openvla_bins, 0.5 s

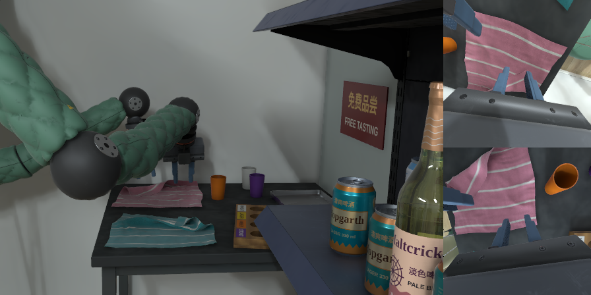R -108 86 1458, -4 84 55, 99 -5 14, 31. L -221 75 1504, 13 97 20, -98 15 -13, 33. Base. Camera 1228, 3 -98 -18

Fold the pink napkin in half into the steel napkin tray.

130 130 128 128 128 129 72 130 129 128 128 128 129 77 128 128 128
